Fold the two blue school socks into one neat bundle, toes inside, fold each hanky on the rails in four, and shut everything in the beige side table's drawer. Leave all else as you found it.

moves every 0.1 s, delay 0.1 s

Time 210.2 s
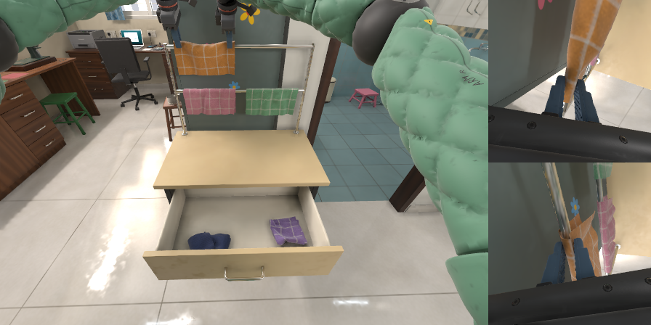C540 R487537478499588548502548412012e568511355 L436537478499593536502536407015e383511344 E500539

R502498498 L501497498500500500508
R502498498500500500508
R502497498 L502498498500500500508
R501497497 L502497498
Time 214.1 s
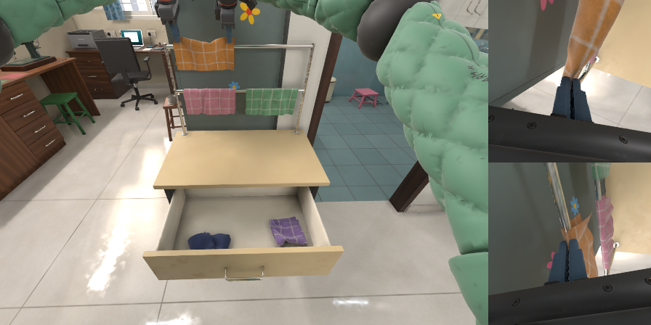C540 R487533476499588548502548412002e569509354 L436533476499593536502536407002e383509343 E500539

hold
R501493498 L501493498501500500500
R501487497 L501487498
R501479496499500500500 L501479497502500500500e513498505
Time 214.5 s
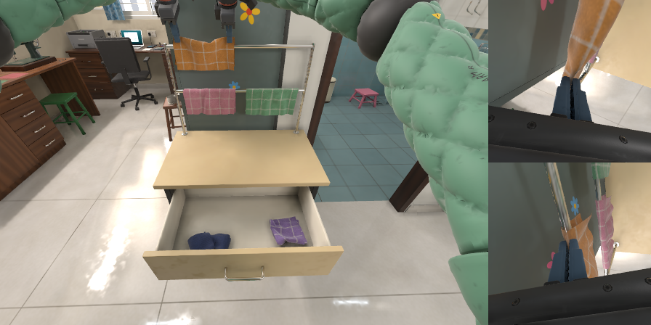C540 R487532476499588547502548412002e569508354 L436532476499593537502537407002e383509343 E500539

R502474495498500499500 L501474495503500500500e511494502
R502470493498500499500 L501470492504500500500
R503470491498501500500 L501471489504500500500
R504473488 L502473486504500500500
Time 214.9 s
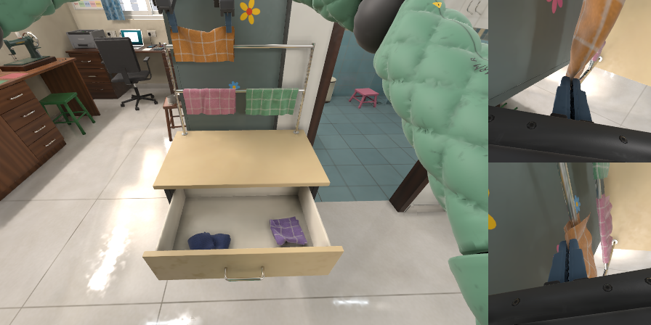C540 R487522475499589545502545411002e565503352 L436522474499591541502541409002e382504340 E500539

R505476484499500500500 L503476482503500500500
R507480477 L505479475e496495496
R510483470499500500500 L507482470e493494493
R512489469 L509488470
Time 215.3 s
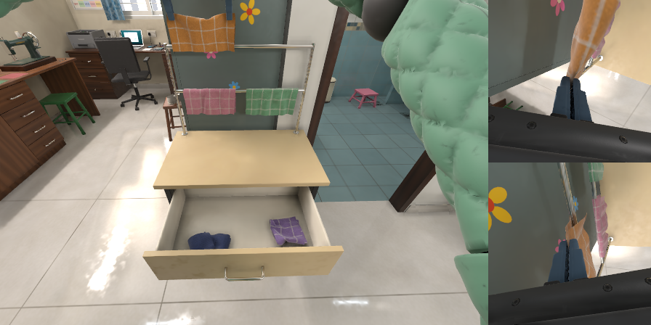C540 R489513467500590544502544410002e572497349 L437513466499590544502544410002e376499334 E500539

R512497474 L510496475
R512508479 L512508479
R514516482 L512517482
R515524484 L513524484
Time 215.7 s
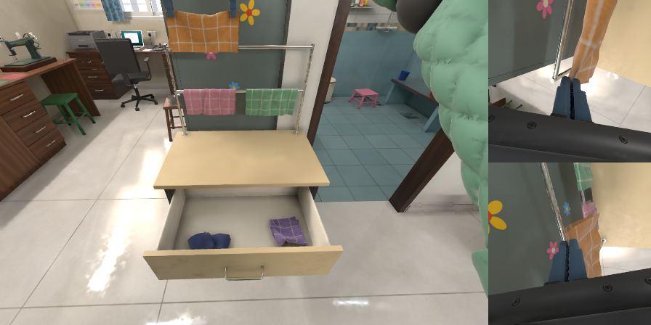C540 R493514458500590544502544410002e584498348 L440514457499590544502544410002e370500332 E500539

R516528484 L515527484e496513504
R516530485 L516529485e498512504
R517532486 L516531486e499513506
R517532489 L516533489e502516510
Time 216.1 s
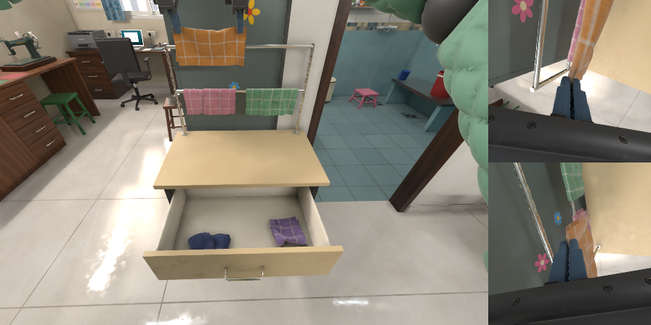C540 R499526451500590544502544410002e597503347 L446526451499590544502544410002e366504331 E500539

R516531493 L516531493e504516511
R515529495 L515529496e507515512
R516527497 L515527497e508514512
R516527497 L516527496e509515513
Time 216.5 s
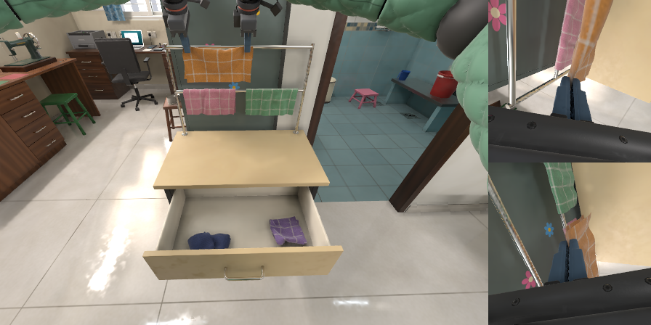C540 R505539449500590544502544410002e605509346 L452540448499590544502544410002e366508333 E500539

R517527497 L516527496e510514513
R517527497 L517527497
R517526497 L518526498
R517528497 L517528498
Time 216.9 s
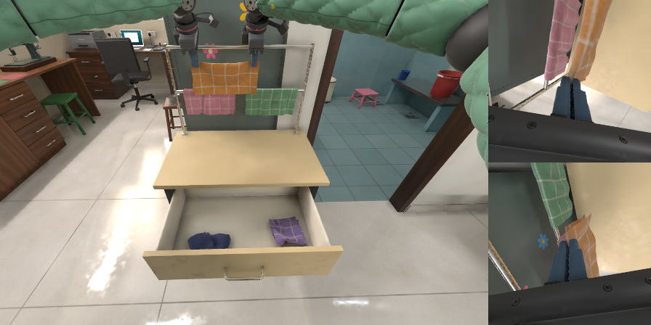C540 R512551449500590544502544410002e612514346 L458552447499590544502544410002e368512336 E500539

R518528498 L517528498
R517528498 L517528498e513513513
R516528498 L516527498
R515528498e506517502 L515527497
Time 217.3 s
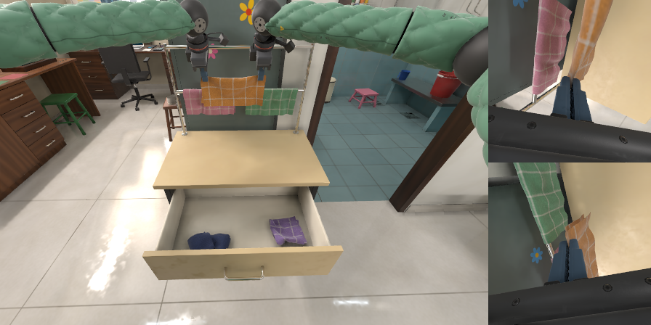C540 R518564448500590544501544410002e619521344 L465564447499590544502544410002e370516339 E500539

R514528498 L515529497
R514529498 L513529498
R513530498 L512529498e513516513
R511528498 L511529498e513515512
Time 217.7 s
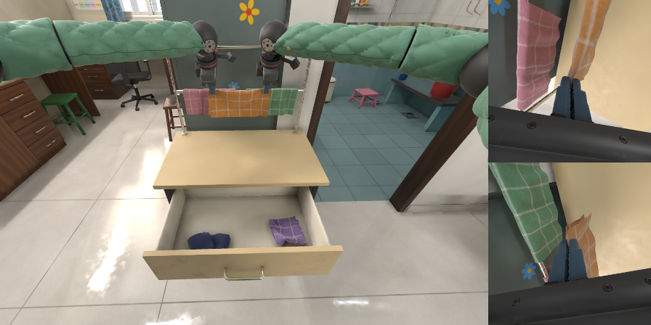C540 R524577448500590544502544410002e624526343 L471576447499590543502543410002e373521343 E500539

R510528498 L510529497e511517511
R509530497 L509529497e511519511
R508529497 L507528498e511519511
R507530497 L506530497e510519510
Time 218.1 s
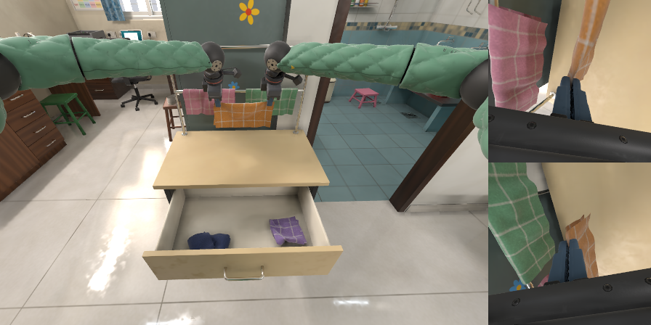C540 R528589447500590544502544410002e627532343 L475589446499590544502544410002e375526345 E500539

R506528497 L506529497
R505525497 L505526497
R504523497 L503522497
R502516498 L502516498
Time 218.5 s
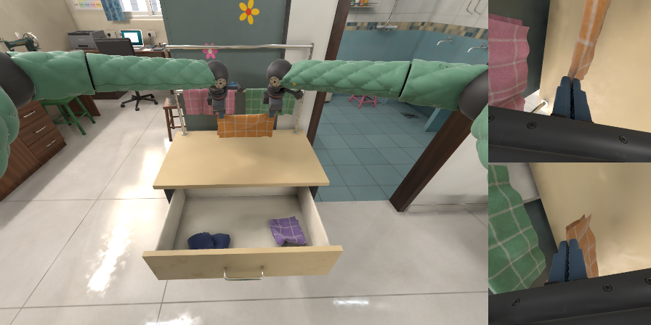C540 R531601446499590544501544410002e629538342 L477602445499590544502544410002e376532347 E500539

R501510498 L501511498
R500504498 L501504498
hold
hold
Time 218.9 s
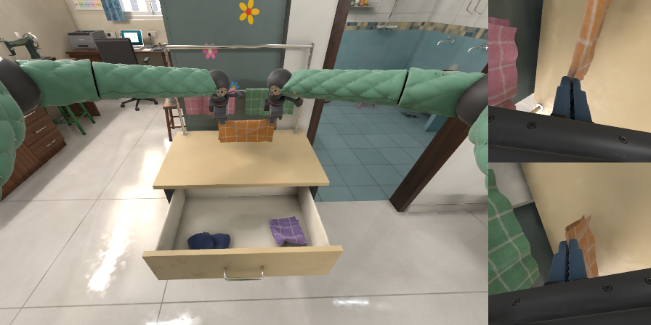C540 R531606446500590544502544410002e630539342 L478606445499590544502544410002e377533347 E500539

hold
hold
R499499499
R498499500 L498499499
hold
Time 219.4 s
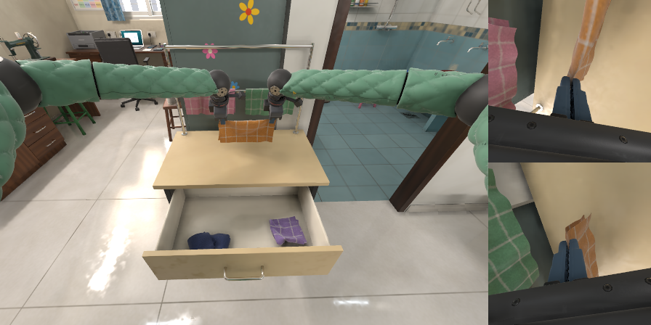C540 R531606446499590544501544410002e629540343 L477606445499590544502544410002e376533348 E500539

hold
hold
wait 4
R500501498 L500500498
R500503497 L499503497
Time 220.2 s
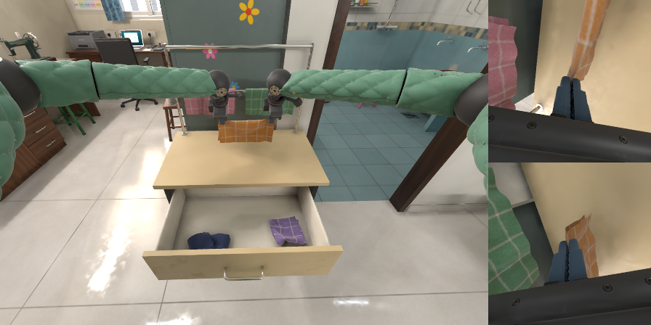C540 R531606446499590544502544410002e629540343 L477606445499590544502544410002e376534347 E500539

R500507495501500500500 L499507495501500500500
R501509493 L499510494e503508503
R501512492501500500500 L499513492501500500500e503508503
R501513491501500500500 L499513491
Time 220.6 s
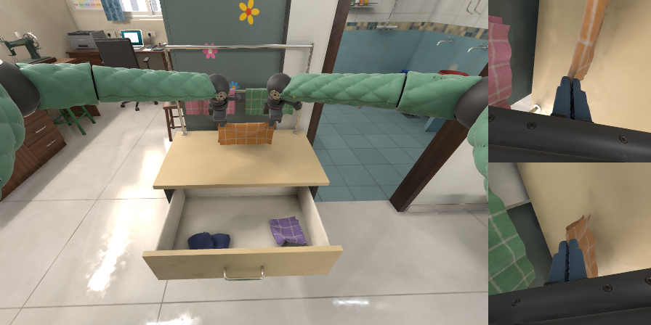C540 R531610445499590545502545411002e631542342 L477610443499590544502544410002e375535347 E500539

R501515489502500500500 L500514489502500500500
R501513489e500509501 L500513489502500500500
R501513488502500500500e501507500 L500513487502500500500
R501512487 L500512486502500500500
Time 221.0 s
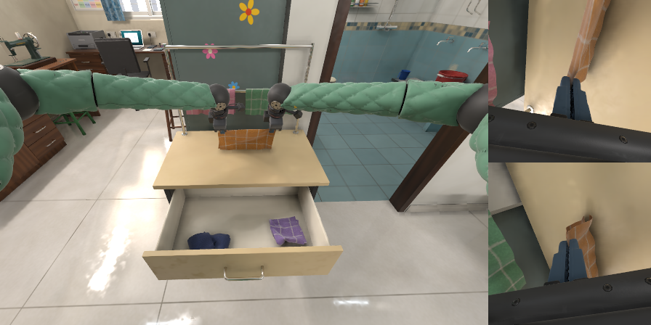C540 R531616441499588547502547412002e633544341 L477617439499589546502546411002e373538346 E500539

R500512485502500500500 L500512485502500500500
R500512485 L500511486502500501500
R500512485502500500500 L500512485502500500500
R501511485502500500500 L500512485502500500500
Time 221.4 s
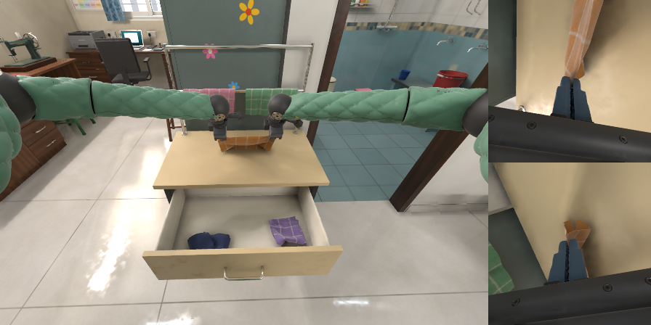C540 R531622435499587549501549413002e636546340 L477622434499587549501549413002e371540346 E500539

R500511484 L500511484502500500500
R500510485502500500500 L500510485502500500500e502507502
R500511485502500500500 L500511485502500500500
R501511485502500500500 L500510485502500500500
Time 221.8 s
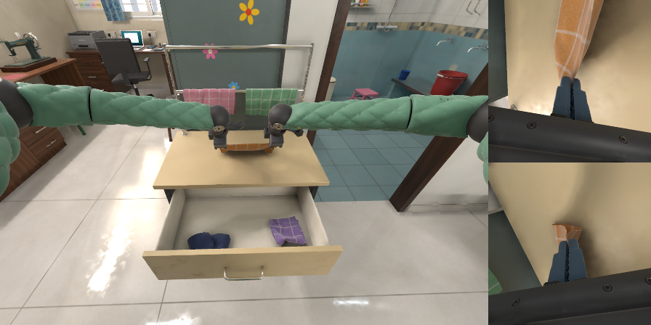C540 R531627429499586551502551414002e638549338 L477628428499586551501551414002e369542345 E500539

R501511485502500500500 L500510484502500500500
R500510485502500500500 L500510485502500500500
R500510484502500500500 L500511484502500500500
R500510483503500499500 L500510484502500501500
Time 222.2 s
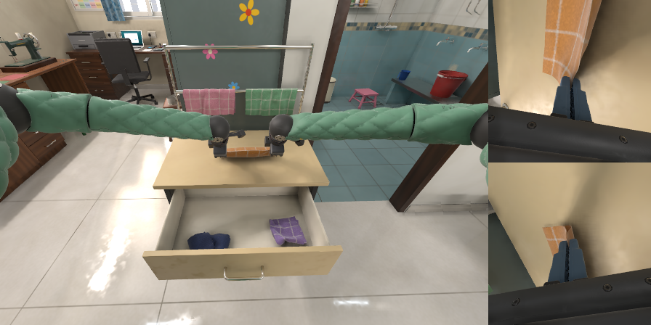C540 R531632423499584554502554416002e641552336 L477632422499584554501554416002e367545344 E500539

R500509483e501508500 L500508483503500501500
R501507483502500500500e502507499 L500507483503500500500
R501506483502500500500e502507499 L500507482502500500500
R500506483502500500500e502507500 L500507483502500500500
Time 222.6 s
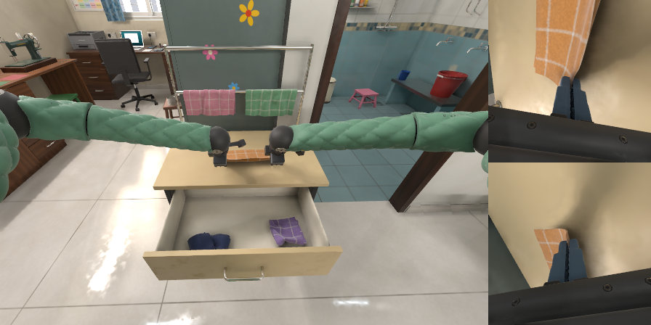C540 R532637417499583556502556417002e643555335 L477637415499582557501557418002e366549344 E500539

R500504484502500500500 L500504484
R500503486502500500500 L500502486502500500500e501504501
R500502489 L500501489
R500500492501501500500 L500500493
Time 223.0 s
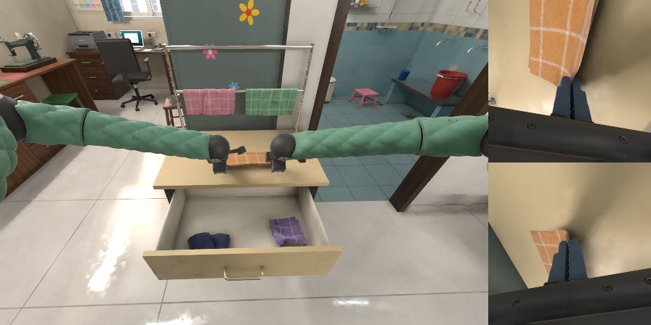C540 R532639411499581559502559419002e644556334 L477639409499581559501559419002e365549343 E500539

hold
R500499498 L500499498
hold
hold
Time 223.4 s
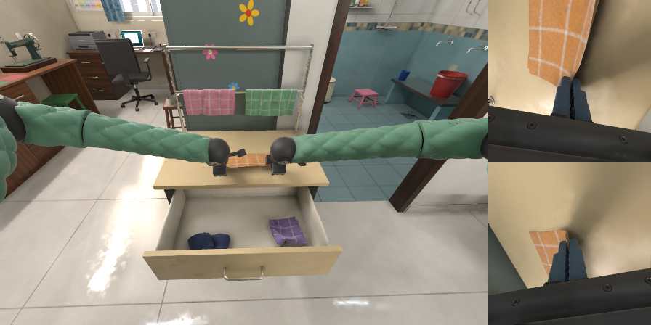C540 R532639409499581559501559419002e645557333 L477639408499581559501559419002e365550343 E500539

R500497499500500500510 L499497498500500500510
R500495498500500500514 L499496498500500500514
R500494497 L500495497
R500495497 L500495497
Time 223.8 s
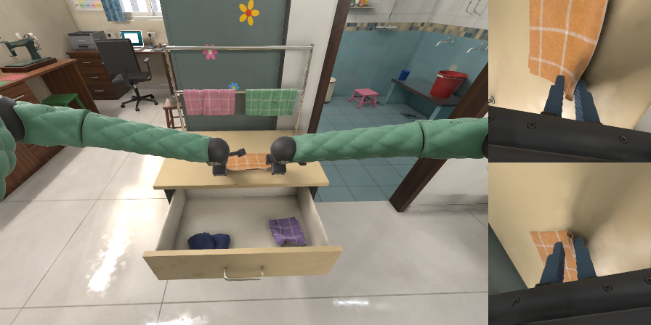C540 R532638409499581559501559419016e645556333 L477638408499581559501559419016e364549343 E500539

R500496495 L500495495
R500496493 L500496494
R500496491 L500496491
R500496488499500500503 L500495488499500500503
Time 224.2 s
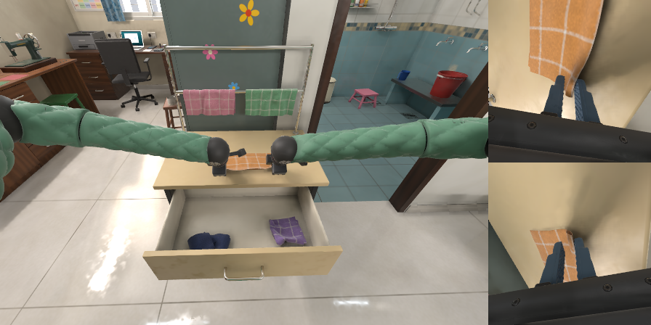C540 R532637407499581559501559419016e646556332 L477637405499581559501559419016e364549342 E500539

R500493486497500500500 L500493486497500500500
R500491486496499499500 L500491486496500500500
R499491491496498499500 L499492490497500500500
R500493495496497498500 L498494494
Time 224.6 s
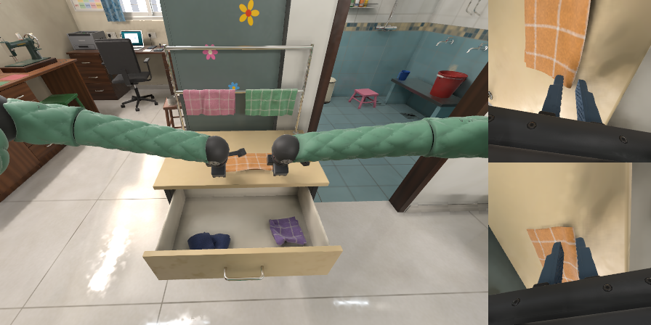C540 R532634402499583555503555417019e647554332 L477634401499583555501555417019e362547341 E500539

R501492499495495497500 L495493495499500500500e500495499
R501489499493492496503 L492490495
R501487499492490495500e496483503 L490486495499500500500
R501486498492489494500 L489485495
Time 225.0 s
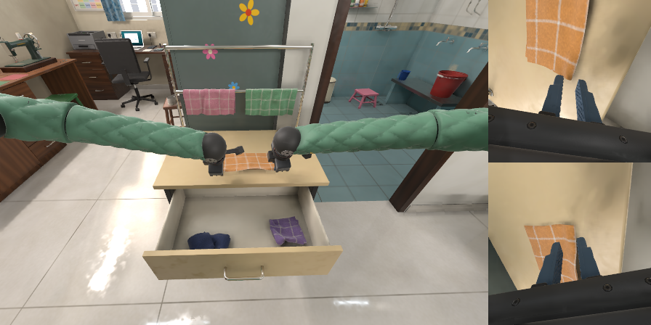C540 R533631402498588547515547413022e647548331 L474631399499584554501554416019e359544339 E500539

R501487499491488494500 L489482496499500500500
R501490500490488494504 L488482497498500500500
R500491502491487494500 L486480499
R500492503493486495500 L485480501500499500503
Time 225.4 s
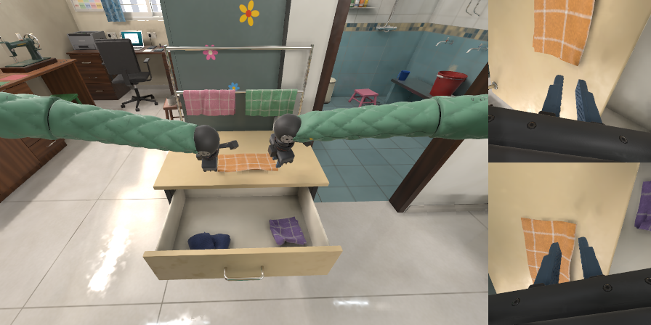C540 R533627402499594535534533412026e645542333 L469624398499585552501552415019e354540335 E500539

R500493505494485496500 L483477503
R500493507494485496500 L483476504501500500500
R499494508494485496500 L483474506
R498495510495485496504 L482474508e491490489
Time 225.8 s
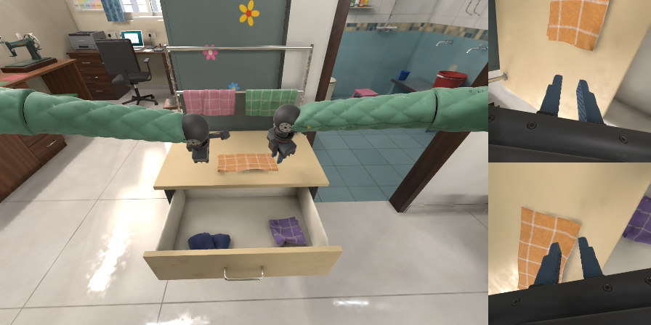C540 R533625405498597526554523419026e643540334 L462615400499585553501553415022e348537329 E500539

R499495511495485496500e486498510 L481472510501500500500e491488488
R499495511494484496505e486498510 L481472511501500500503
R500495511494484497500e486500510 L483470512501500500500
R499497510494485497500 L483471513
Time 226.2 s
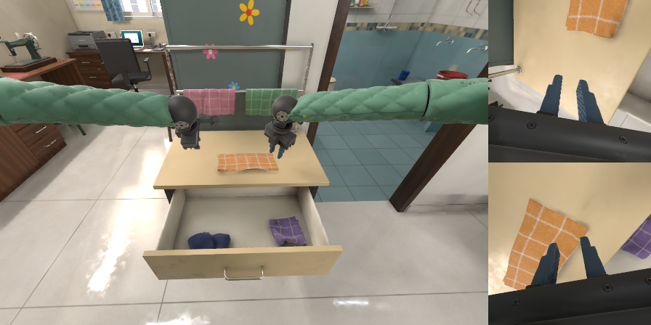C540 R533623410498599517572513432031e639538337 L455603405499584554501554416022e343530323 E500539

R500498508495485496500 L485472513501500500500
R499498507495485496500 L485470514
R499499506496486498503 L487471514
R499499505497486499500 L488471516
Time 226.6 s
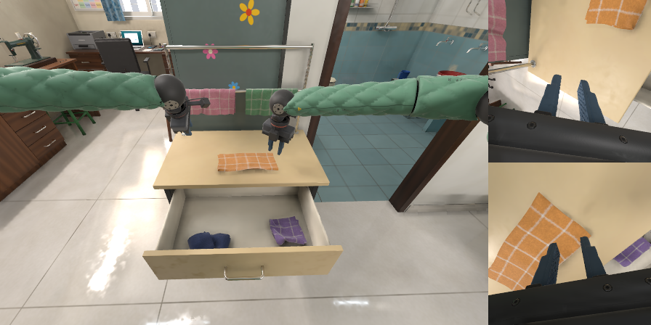C540 R532622414500600510586505448034e635538340 L449591411499584555501555416025e341527319 E500539

R500500505498486499500 L489471519e503491501
R499501505498486499500 L489470520501500500500e506490503
R499502504498487499500 L490469522
R499503504498487499503 L490470524501500500503
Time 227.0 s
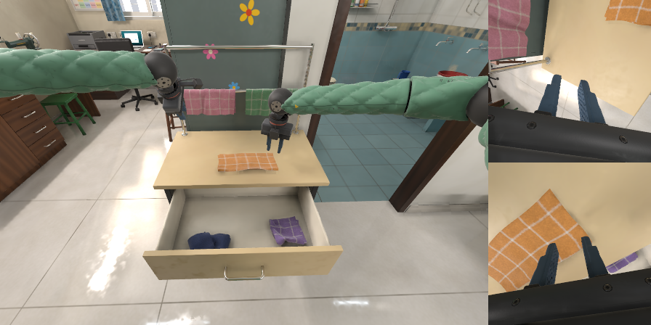C540 R531624416500600506594502467034e633539341 L443580420499583555502555417025e341523317 E500539

R499503504498486500500 L491470526
R498504503498486500500 L491468528501500501500
R499505502498487499500 L492468529e514492512
R499505502499487499500 L492469529e516491513
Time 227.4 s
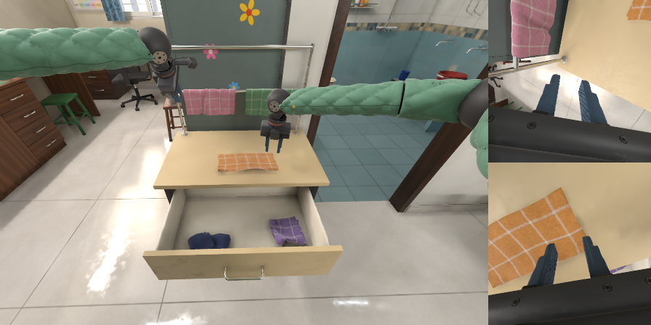C540 R531626418500600503599501486037e631541343 L439568432499583556501556417028e344520319 E500539

R499505502499488500500 L493472527e516494514
R499504501499489500503 L495475524501500500500e515496514
R499503500499492499500 L497480518e513497512
R499502499499495499500 L498486512
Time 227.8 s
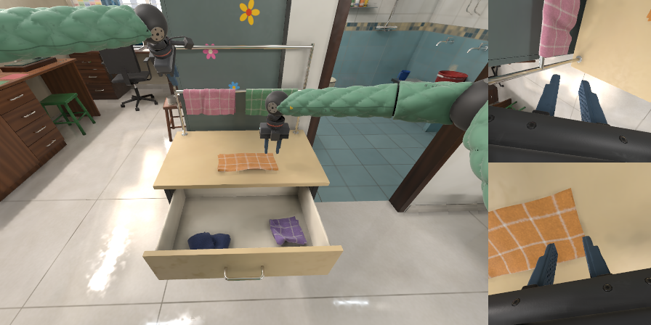C540 R530628419500600501600500502040e629543344 L437558443499583556501556417028e348516322 E500539

R500501499 L499492506
hold
hold
hold
hold
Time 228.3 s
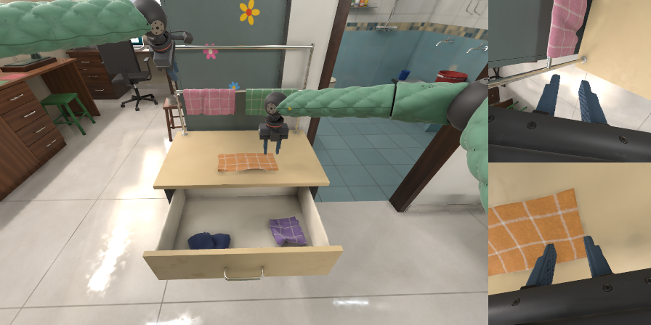C540 R530629419501600500600499503040e628543344 L436556445499583556501556417028e348516322 E500539

hold
hold
hold
R502499499 L502498498
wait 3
R499502499500499500500
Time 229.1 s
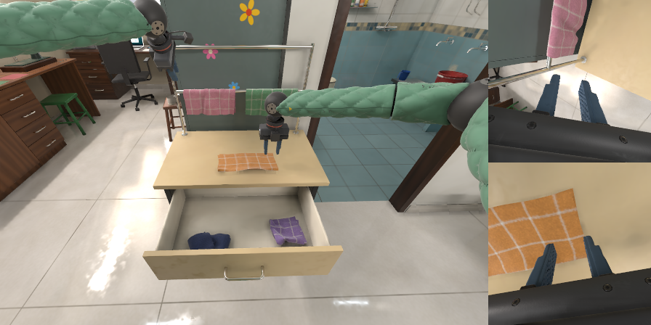C540 R530629419501600500600499503040e629543344 L437556444499583556501556417028e348516322 E500539

R498507499500498500500
R497511499500497500500
R498512499500497500500
R499513499500497500500e492509505
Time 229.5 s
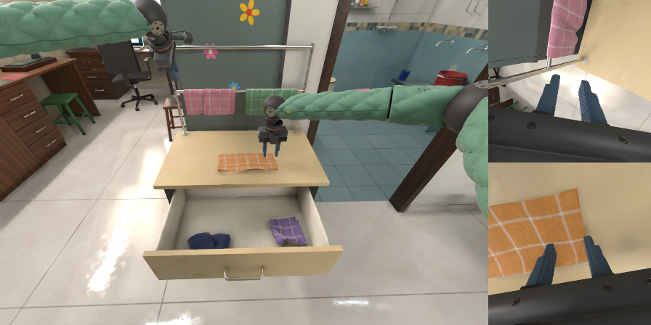C540 R529633419501600500600499507040e627546345 L437556445499583556501556417028e349516322 E500539

R500514499
R500512499
R501510498
R501505499
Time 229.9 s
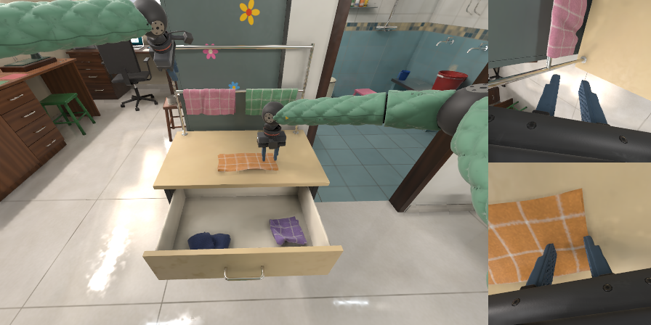C540 R529639419501600500600499508040e626548346 L437556444499583556501556417028e349516322 E500539

hold
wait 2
R501499499
R501500499
R501502499 L502498499
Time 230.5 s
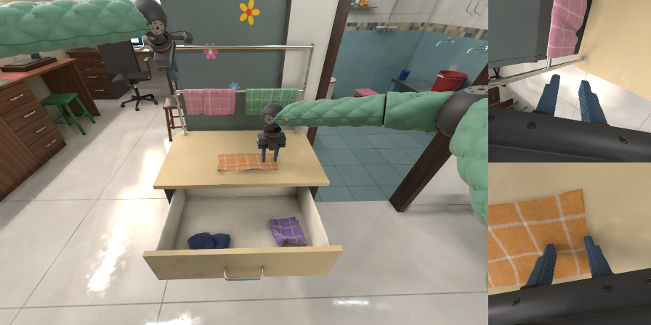C540 R529640419501600500600499508040e626548346 L437556444499583556501556417028e349516322 E500539

R501502499
R501502499
R501501499
R501502499500500500497
